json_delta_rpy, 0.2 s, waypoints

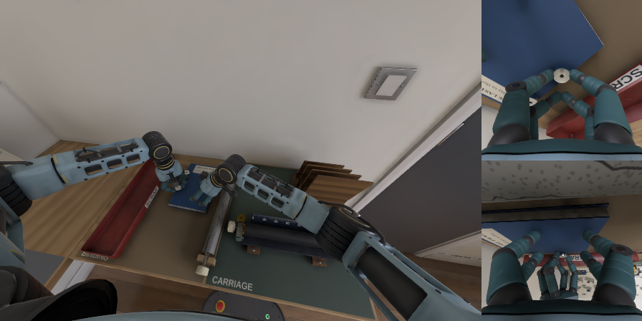R 438 216 45, 6 59 -81, -99 10 0, 60, tips 19 -38 131, 19 38 131, -19 38 131, -19 -38 131. L 461 328 38, 7 6 -100, -67 75 0, 19, tips 19 17 131, 19 -18 131, -19 -6 127, -19 6 127. Base. Camera 129 13 587, 67 11 -73, 16 -99 0

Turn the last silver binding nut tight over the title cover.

{"right": {"position": {"x": 0.5, "y": -0.3, "z": -10.8}, "rotation": {"roll": -0.2, "pitch": 0.1, "yaw": 0.1}, "grip": 0.64, "thumb": {"thumb_x": 0.1, "thumb_y": -2.7, "thumb_z": 0.1}, "index": {"index_x": 0.0, "index_y": 9.0, "index_z": 0.1}, "middle": {"middle_x": 0.0, "middle_y": -0.5, "middle_z": 0.0}, "ring": {"ring_x": 0.0, "ring_y": 0.5, "ring_z": 0.0}}, "left": {"position": {"x": 5.5, "y": -7.9, "z": -0.8}, "rotation": {"roll": 0.4, "pitch": 0.2, "yaw": -29.5}, "grip": 0.03, "thumb": {"thumb_x": -0.4, "thumb_y": -12.3, "thumb_z": -4.2}, "index": {"index_x": -1.0, "index_y": 18.1, "index_z": -7.1}, "middle": {"middle_x": 0.0, "middle_y": 4.1, "middle_z": -2.0}, "ring": {"ring_x": 0.0, "ring_y": -4.1, "ring_z": -2.0}}, "base": {"forward": 0.0, "left": -0.1, "turn_left": 0.0}}
